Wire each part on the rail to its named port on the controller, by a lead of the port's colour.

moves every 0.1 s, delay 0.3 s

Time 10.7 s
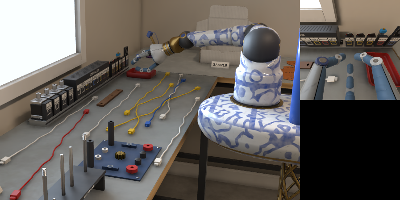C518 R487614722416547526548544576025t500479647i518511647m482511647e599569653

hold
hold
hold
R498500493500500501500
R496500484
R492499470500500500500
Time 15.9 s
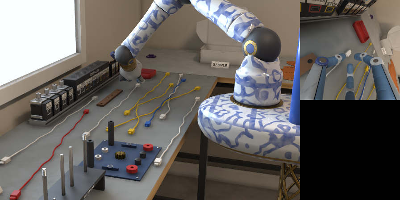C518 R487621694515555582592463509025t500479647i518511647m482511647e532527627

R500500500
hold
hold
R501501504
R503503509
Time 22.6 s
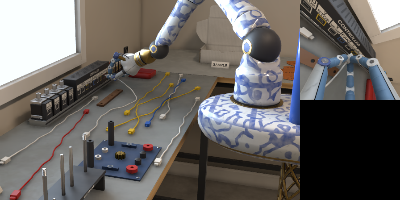C518 R463614682425551543523460589010t500484646i507504643m487508646e552516634

R495506502498491496500m504494497
R496505501498491497500
R498503502499493499500t501506497i500500499m506493496
R499502501500496500500t501505498i501500500m505493497
R499501500
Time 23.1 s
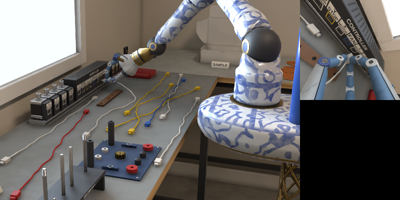C518 R461619683424559526503463593010t500484646i506504643m486508646e562524643

hold
hold
Rm505494497
hold
hold
R496498502500500499500
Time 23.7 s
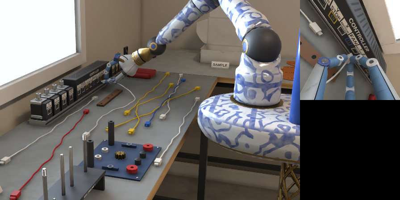C518 R460619683423559524500463593011t500484646i507504643m487508646e564528645

R492497504500500497500
R490497504
R492498502
R495499501
R496499500
R497500501501500500500
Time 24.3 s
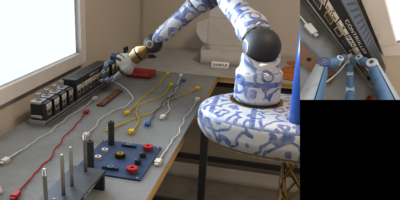C518 R457619684425562524499463593011t500484646i507504643m487508646e562528645

R498501502
R498501501t501507497i498499499m506493496
R497500500499500501500t501508496i497498498m508492495
R496502499496500501500t501509496i495498497m510491494
R496503501494500502500t501510495i495497497m511490493
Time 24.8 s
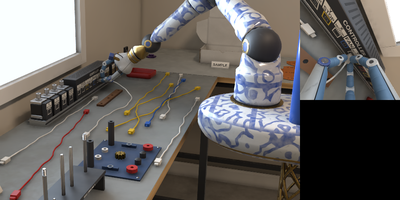C518 R456619685425562524499463593010t500484646i507504643m487508646e561529645

R496502501499500501500t501511495i495497497m512489492
R496499500504500499500t501512494m513489492
R496498500505500499500
R497499501
hold
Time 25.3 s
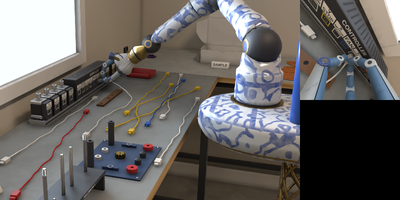C518 R456619685424561522499466594005t500485645i501501640m488508646e564532647

hold
hold
R498501501501500506500t501512494i497498498m513487491
R499502500501500513500t501513494m514487491
R499502500501500516500m514486490
R499502500501500516500
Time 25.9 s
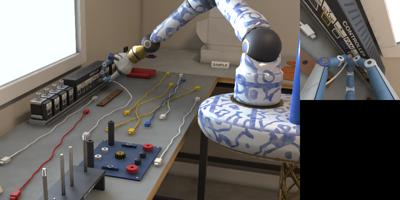C518 R456618685424561524499463593005t500485645i501500640m488509646e561529645

R499502500502500517500e515528512
R499502501501500516500
R499504501496500512500
R498504501492500507500
R497500501495500503500
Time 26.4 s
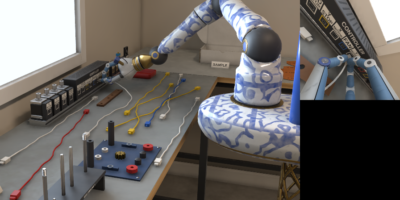C518 R456619684411538525510461592004t500485645i500500639m489509645e570541651

R497496501502500500500
R496499499510500498500
R495503498514500497500t501514493m512484491
R495500500
R496496501501500500500
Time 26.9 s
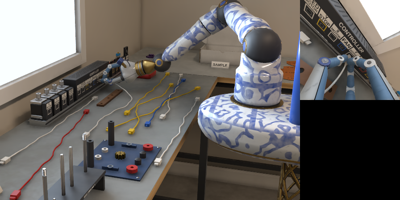C518 R456619685409533524512467594004t500485645i500500639m489509645e573546653

R496499502493500502500
R497503502490500503500i499500500m513484490
R497502502495500502500
R496498501501500501500
R496497500503500500500
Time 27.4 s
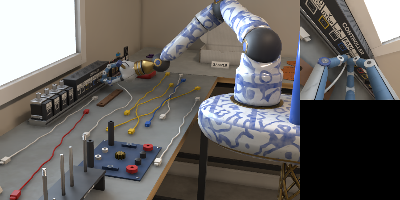C518 R456619684409533526512459591004t500485645i500499639m488509645e570543651

hold
hold
R496502501502500500500
R495504501503500500500i499499499m512483490
R494501501
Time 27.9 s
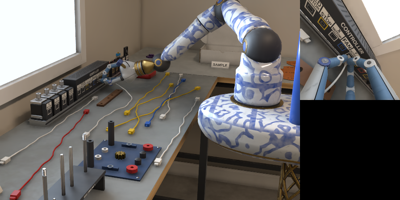C518 R456619685409533525512462592004t500485645i500500639m488509645e571544652

R494497501
R494499501
R494503501
R494501501
R494496501
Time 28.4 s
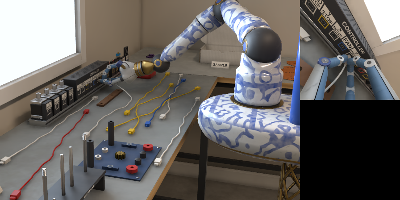C518 R456619685409533526512459591004t500485645i500500639m488508645e570544652

Rm511483490
R495499501i500500501
hold
hold
hold
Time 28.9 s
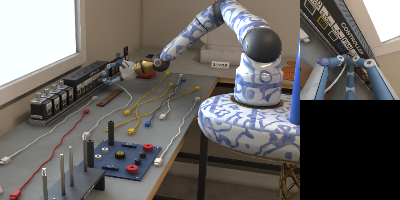C518 R455619685409533526512459591004t500485645i500499639m488508645e570543652

R494503501501500500500
R494505501
R494501501
R494497501i499500499m510483491
R494499501
R494503502
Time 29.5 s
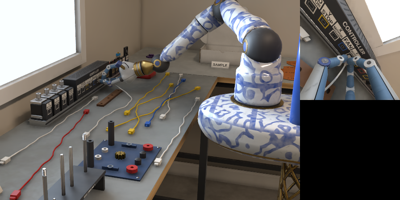C518 R455620685409533526511459590004t500485645i501500640m488508645e569544652

R494501502
R495497502
hold
R494499501
hold
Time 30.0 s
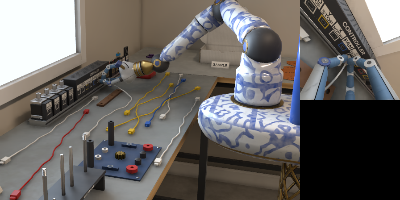C518 R455619685409533526511459590004t500485645i500500639m488508645e569543651

hold
hold
R495503502
R494505502501500501500t500515492i500499500m511483492
R494501501
R494497501501500500500
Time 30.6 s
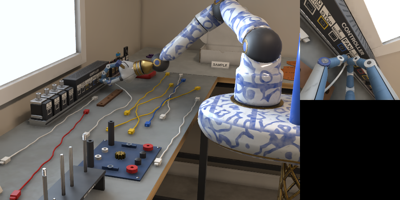C518 R455619685409533526511459590004t500485645i500500639m488508645e569543651

R494500502
R494504501
R495501501
R495497501
R495500501
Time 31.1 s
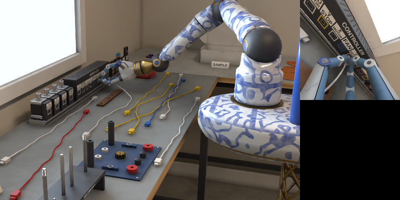C518 R455620685409533527511458590004t500486645i501500640m487508645e568544651

R495504501
R495502501
R495497501
hold
hold
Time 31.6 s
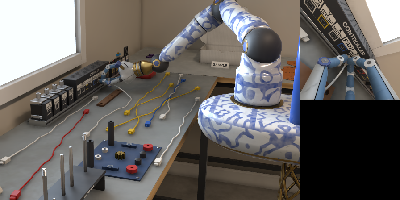C518 R455620685409533527511458590004t500485645i501500640m488508645e568544651

hold
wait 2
R494503501
R493504501
R493501502
R493498502
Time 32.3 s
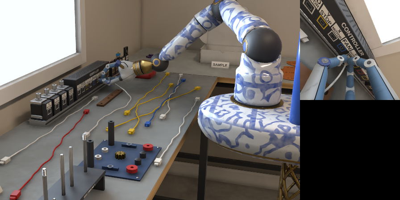C518 R455619685409533527511458590004t500486645i501500640m487508645e568543651

R493500501
R493504501
R494502501
R494500501500500500500
R496499501498500495500
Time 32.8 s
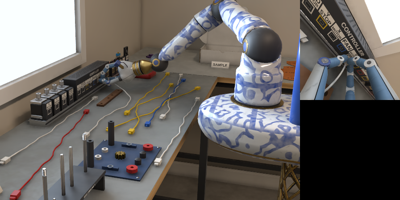C518 R454619685409533527511458590004t500486645i501500640m488508645e568543651

R498499500497500489500
R500499499496500485500i500501500m511482491
R501498499496500485500
R501499499497500490500
Ri498499498m510484492
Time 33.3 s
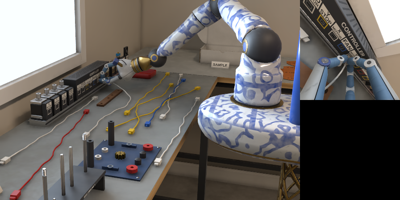C518 R454619685415545525506460591004t500486645i501500640m487508646e565537649

Rt500515492i496498497m512483490
hold
Ri498499499m512482490
hold
Rt500511494i499500499m511490493
R501500499t500504498i499500500m503495498
R500500499t500499500i501500500m499500500
R500500500500500499500t500498500i501500500
R500500500t500498500i502501500m498500500
R501500499t500498500i503502501m498500500
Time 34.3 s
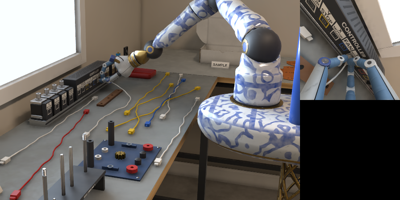C518 R454619685419553524503462592005t500486645i500501639m487510646e563533647

R502499499t500497500m497500500
R504498499t500498500
R505497499t500501500i501501500
R509493497t500501500i503502501
R513489494500501500500t500499501i509505504m499500500
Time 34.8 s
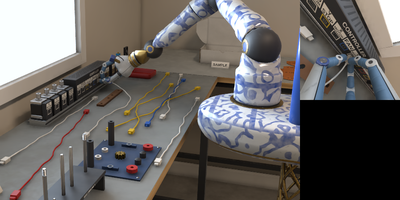C518 R455619684419554524502462592011t500482645i503502640m484511646e563533647

R516487487500504501500t500497501i511506505
R516488477500507502500i510506505m499500500
R515490465501512502500i507504503
R514493456502517503500i505502502m499500500
R513495452503520503500i503501501
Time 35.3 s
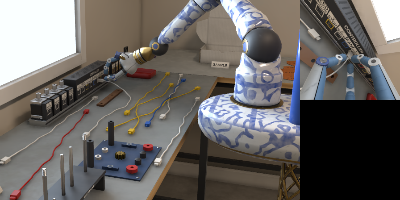C518 R462614679420553528508462592021t500480646i513508644m483511646e563521641

R512497452503521502500i502501501
R506498452502521501500t500499500
R498499452502521500500
R492500454501521499500
R488501455501522498500e463506465
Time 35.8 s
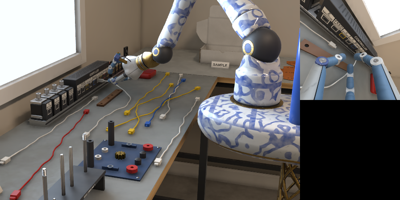C518 R467611656431548554538460583026t500479646i518510646m482511646e544507621

R486501454500522498500
R485502453500521498500
R481504453499520498500
R477508452498520498500
R472513453496520498500
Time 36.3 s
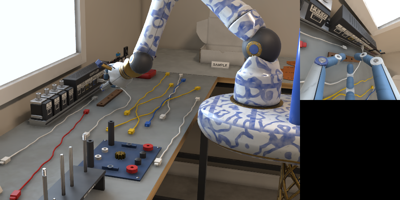C518 R463611636454548575563458566026t500479646i518510647m482511646e529509606

R470516454495519498500e466541474
R473519462495518498500e471544478
R480520475496517498500
R487517488497513499500
R494512497498508500500
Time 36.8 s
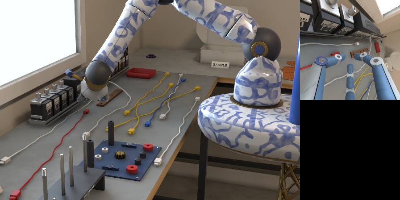C518 R449618611487554583582458540026t500479646i518510647m482511646e508528589

R499506501499503501500
hold
hold
hold
hold
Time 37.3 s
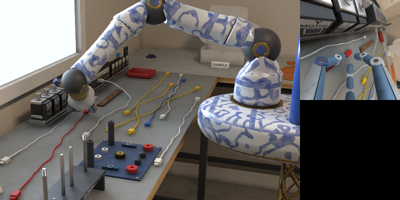C518 R446624608499557582586459529026t500479646i518510647m482511646e504538585

hold
R499501505
R499503511
R499506517
R499509518
R499511514
R500511508
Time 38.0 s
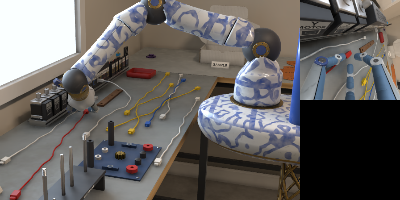C518 R446624610499557582586459530026t500479646i518510647m482511646e504538587

R500509504
R500507501
Rt500498501m499499500
R501505501t500497502
R501505501499500499500t500496503m498498501
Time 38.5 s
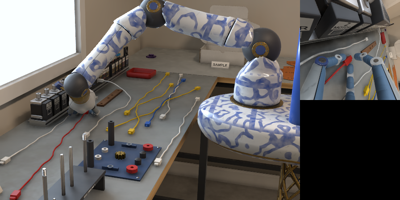C518 R445629616499557582586459530025t500480645i518510647m482511646e504541589

Rt500495503m497497501
Rt500498503i498499500m499497501
R501506501t500498502m499497500
Rt500501500i494497498m504495498
R501507501t500504498i490494495m508492496
Rt500505498i489494495m510491495
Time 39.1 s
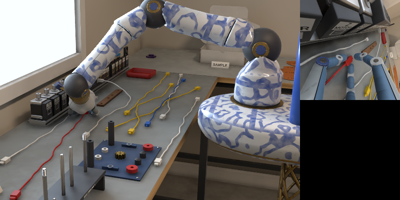C518 R445629616498557582587460530023t500483645i518510647m484512646e504541589

R502506501m508492496
R502504501m507491496
R502502501
R502497501
R502489501
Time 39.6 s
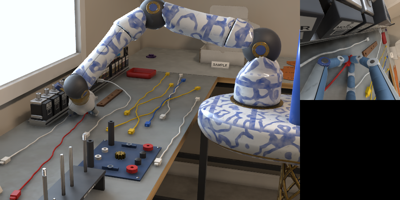C518 R445630616498557582587460530008t500487643i506504642m488512645e503542589

R501481500t500505499i499499500m506490496
R500478499t500504499i503501502m502493498
R500480500t500502500i505503503m499494500
R500487501
Ri504502502m500495499
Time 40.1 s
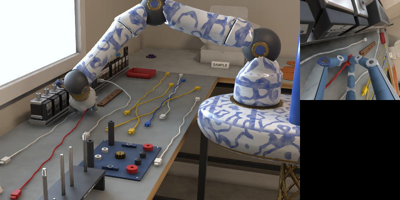C518 R446626617499557582586459530008t500485645i505503641m489511645e505538590

hold
Rm502497498
hold
hold
R506500498t500505498i498499499m505496498
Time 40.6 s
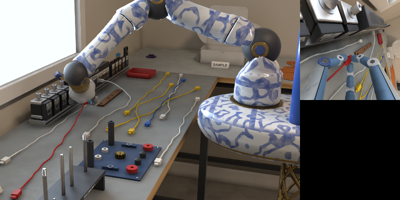C518 R446620617499557582586459530014t500484646i510506645m486509647e506534590

R512500497t500505497i497499498m506495497
R522499494t500506497i496498498m507494497
R530499492
R534499490t500506498m506493496
R533499491t500507497i497498498m507492495e507486504
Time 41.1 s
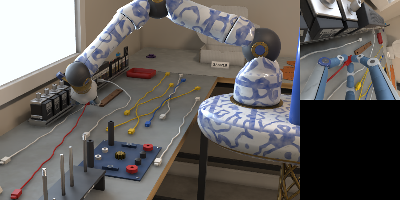C518 R449620616499557582586459530012t500485646i509505644m487510646e507531590

R526500493t500508496i496498498m509491494e505491504
R518500496t500510495i495497497m510490493
Rt500508496i498499499m508490495
R503499499t500504498i503502502m503492497
Rt500505498m503491497
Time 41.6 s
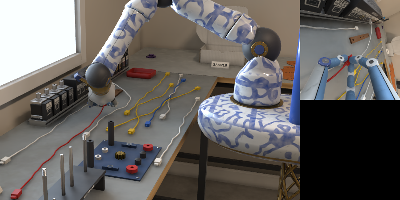C518 R463620611498557582586459530008t500486646i505503642m488510646e510525592

R500500500
Rm503492497 B500499500
B503493500
B507480500
B512466500
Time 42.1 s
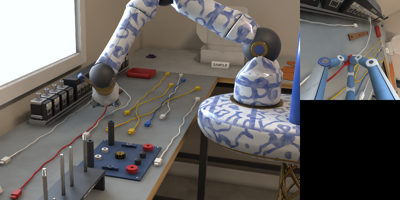C518 R465620611499557582586459530009t500485646i506504643m488510646e511524592

B516454500
B519447500
B521443501
B521444501
B519447500
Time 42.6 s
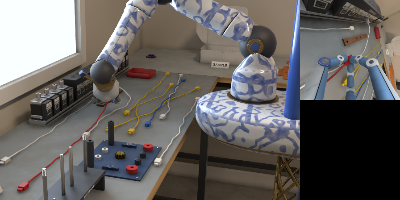C518 R464620627499557582586459530010t500485646i506504643m487510646e510524611

B515457500
B511468500
B507483500
hold
hold
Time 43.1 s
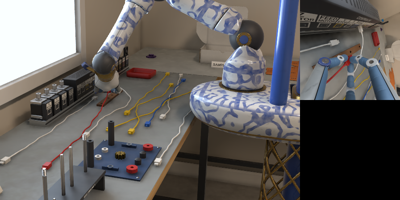C518 R463620653499557582586459530010t500485646i506504643m487510646e508524634

hold
hold
hold
hold
R504498507501497500500
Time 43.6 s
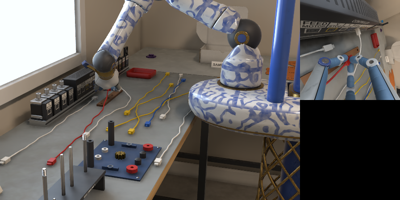C518 R462620657499557582586459530010t500485646i506504643m487510646e508524639

R509495515501494500500
R516490528502490501500
R521488538503486501500
R525486546504483501500
R527485549504482502500e535470524
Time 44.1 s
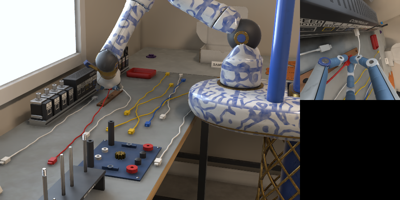C518 R464619661494556582584459534010t500485646i506504643m487510646e512519642

R526487551503481502500e537474527
R524491552502481501500e538479527
R520495552501481501500e538485529
R518498554500480501500t501507497i499499499m506492497
R517499555499480501500t501508496i497498498m508491495
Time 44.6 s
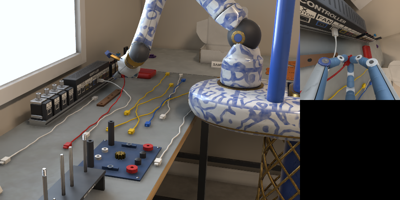C518 R477612686466551579571458557010t500485646i506504643m487510646e530505654

R516500555499480500500t501509495i496497497m509490494
R514500556499480500500t501510495i495497497m511489493
R512500557499481500500t501511495i495497497m512488492
R507499558499483500500t501511495i496498498m513487492
R502500559499484499500t501511495
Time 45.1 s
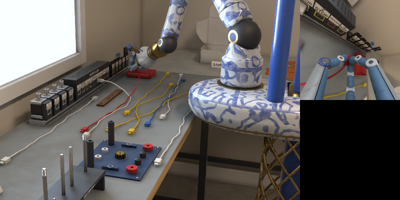C518 R486611713441551563548459578007t500486645i504502641m487510646e551503670

R498500559498485499500
R496501556498487499500
R496501546499490499500
R495502533499492499500e540543526
R494500527500493500500t501511494m512486491e525536519
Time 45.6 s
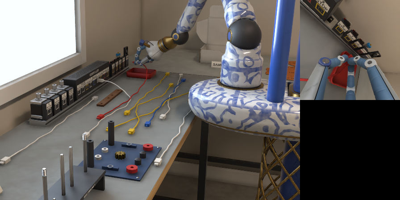C518 R488612738428554544525461589005t500487645i502501640m488510646e569510683

R494503525500493500500e497521510
R489510518500491498500t501508496i501500501m508488494e470509504
R486514510499491497500i502501501m507488494
R489511505499493498500
R494507502500495499500t501508496
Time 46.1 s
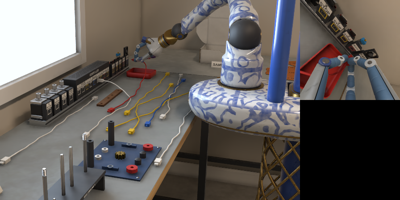C518 R487614756423556532510462592005t500487645i502501640m488510646e582528694

Rt501505498i504502502m502491497
R499500500t501505498
Rt501505498m503491497
Rt501505498m505492497
hold
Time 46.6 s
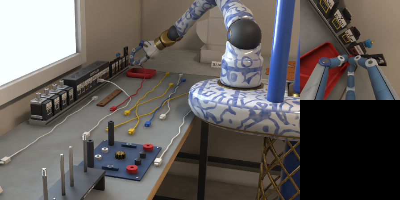C518 R483619759422559522498463593007t500486645i504502641m487510646e571531695

hold
R494500500503498501500
R489500500505496501500
R489500501504497500500
R491500501502498500500m506493496
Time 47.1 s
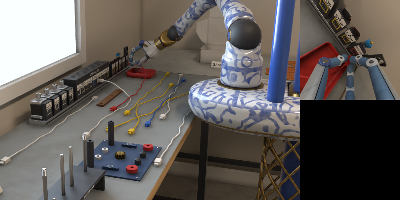C518 R482619759422559522498462593010t500486646i507503643m485509647e571531695

R494499500
R496499499
R498500501
R499501503
R498501503m507494496
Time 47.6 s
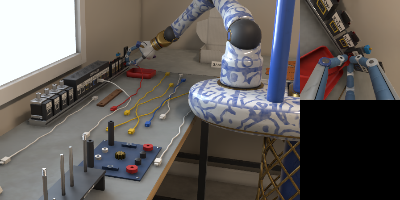C518 R478619759421557522495458591010t500486646i507503643m486509647e568533696

Rt501506497i498499500m508493496
R497501501496500501500t501505498i500500501m507495497
R497501501494500502500t501506497i499499499m508494496
R497501501498500501500t501508496i498499498m509492495
R498500500504500499500t501509495i496498497m510491494
